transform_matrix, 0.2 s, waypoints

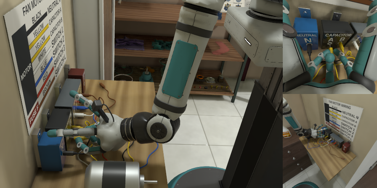R 627 283 52, 87 -26 -42, -47 -65 -59, 90, tips 0 -119 127, 112 -36 129, 8 18 149, 12 -17 93, -10 3 142. Base. Camera 492 847 556, -4 -85 -53, -100 1 7
matrix: 0.117 -0.474 0.873 0.627 -0.715 -0.650 -0.257 0.283 0.689 -0.594 -0.415 0.052; gripper: 0.090; thumb: 0.000 -0.119 0.127; index: 0.112 -0.036 0.129; middle: 0.008 0.018 0.149; ring: 0.012 -0.017 0.093; little: -0.010 0.003 0.142
base: 0.000 0.000 0.000

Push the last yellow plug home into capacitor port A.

matrix: 0.123 -0.434 0.893 0.627 -0.708 -0.669 -0.228 0.283 0.696 -0.604 -0.389 0.053; gripper: 0.089; middle: 0.006 0.016 0.147; little: -0.008 0.004 0.141
